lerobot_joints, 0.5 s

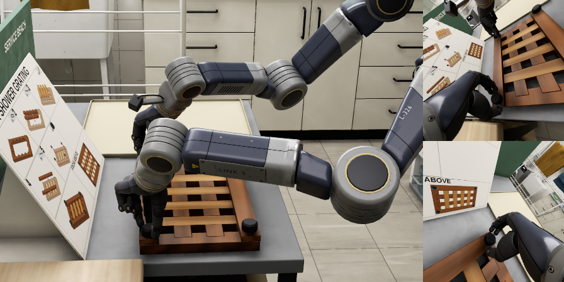R joints 4 47 -43 65 -7 -100 84, 601 -151 931, 0 0 -100, 55 -83 0, 35, tips 15 22 124, 24 72 125, 6 72 126, -10 40 59, -22 41 53. L joints 33 60 -64 57 81 -70 -56, 600 153 931, 0 0 -100, -38 93 0, 34, tips 16 -22 124, 24 -72 125, 6 -71 125, -10 -40 59, -22 -40 52. Torso joints 657. Base. Camera 580 1158 1545, -8 -91 -41, -100 8 2
{"right_j1.pos": 4.0, "right_j2.pos": 47.3, "right_j3.pos": -42.6, "right_j4.pos": 64.7, "right_j5.pos": -7.3, "right_j6.pos": -99.8, "right_j7.pos": 83.9, "right_grip.pos": 36, "right_thumb_x.pos": 14.8, "right_thumb_y.pos": 22.0, "right_thumb_z.pos": 124.4, "right_index_x.pos": 23.9, "right_index_y.pos": 71.8, "right_index_z.pos": 125.2, "right_middle_x.pos": 6.4, "right_middle_y.pos": 72.0, "right_middle_z.pos": 125.6, "right_ring_x.pos": -9.7, "right_ring_y.pos": 40.3, "right_ring_z.pos": 58.8, "right_little_x.pos": -21.7, "right_little_y.pos": 40.5, "right_little_z.pos": 52.9, "left_j1.pos": 32.6, "left_j2.pos": 59.6, "left_j3.pos": -64.3, "left_j4.pos": 56.7, "left_j5.pos": 81.1, "left_j6.pos": -69.7, "left_j7.pos": -56.5, "left_grip.pos": 36, "left_thumb_x.pos": 15.6, "left_thumb_y.pos": -22.3, "left_thumb_z.pos": 124.2, "left_index_x.pos": 23.9, "left_index_y.pos": -71.9, "left_index_z.pos": 125.4, "left_middle_x.pos": 6.2, "left_middle_y.pos": -71.1, "left_middle_z.pos": 125.0, "left_ring_x.pos": -9.6, "left_ring_y.pos": -40.5, "left_ring_z.pos": 58.8, "left_little_x.pos": -21.8, "left_little_y.pos": -40.3, "left_little_z.pos": 52.3, "t1.pos": 657.2, "forward.pos": 0.0, "left.pos": 0.0, "turn_left.pos": 0.0}

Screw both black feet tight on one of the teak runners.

{"right_j1.pos": 24.4, "right_j2.pos": 40.4, "right_j3.pos": -52.0, "right_j4.pos": 80.9, "right_j5.pos": 10.1, "right_j6.pos": -75.8, "right_j7.pos": 35.9, "right_grip.pos": 38, "right_thumb_x.pos": 15.1, "right_thumb_y.pos": 20.9, "right_thumb_z.pos": 124.4, "right_index_x.pos": 23.9, "right_index_y.pos": 72.3, "right_index_z.pos": 125.2, "right_middle_x.pos": 6.3, "right_middle_y.pos": 72.7, "right_middle_z.pos": 125.5, "right_ring_x.pos": -9.7, "right_ring_y.pos": 40.4, "right_ring_z.pos": 64.6, "right_little_x.pos": -21.3, "right_little_y.pos": 39.5, "right_little_z.pos": 58.3, "left_j1.pos": 38.5, "left_j2.pos": 51.4, "left_j3.pos": -70.2, "left_j4.pos": 79.1, "left_j5.pos": 40.9, "left_j6.pos": -61.6, "left_j7.pos": 11.1, "left_grip.pos": 37, "left_thumb_x.pos": 15.4, "left_thumb_y.pos": -21.5, "left_thumb_z.pos": 124.2, "left_index_x.pos": 23.9, "left_index_y.pos": -72.5, "left_index_z.pos": 125.4, "left_middle_x.pos": 6.2, "left_middle_y.pos": -71.5, "left_middle_z.pos": 124.9, "left_ring_x.pos": -9.6, "left_ring_y.pos": -40.4, "left_ring_z.pos": 63.8, "left_little_x.pos": -21.4, "left_little_y.pos": -39.3, "left_little_z.pos": 57.3, "t1.pos": 656.9, "forward.pos": 0.0, "left.pos": 0.0, "turn_left.pos": 0.0}
